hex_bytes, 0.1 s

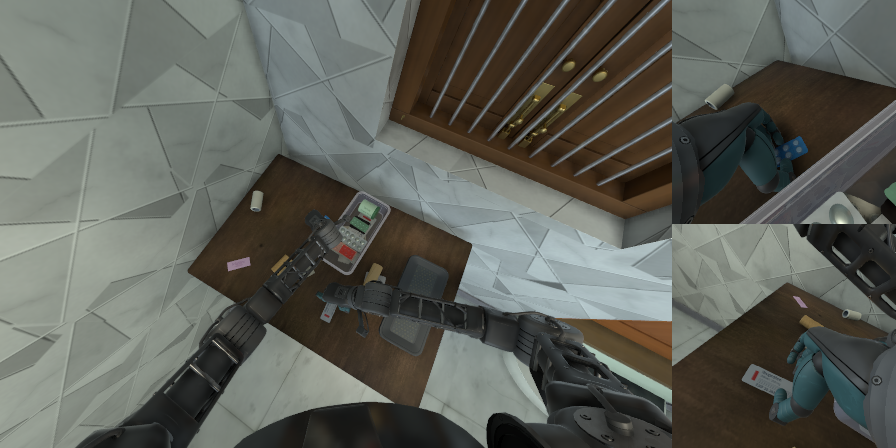R -10 800 23, -8 98 -20, -90 2 43, 27, tips 16 17 107, 16 76 107, 6 43 74, -10 40 66. L -57 849 336, 16 98 14, 70 -2 -71, 14, tips 17 -25 107, 18 -65 108, 6 -43 74, -10 -40 66. Base. Head -6 69. Camera 1605, 0 93 36, 100 0 0

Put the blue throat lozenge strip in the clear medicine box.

800800800800800800B6D800800800800800800800800800800800800800800800800800800DFF8008008008008008008008017E38008007E6800800800800800
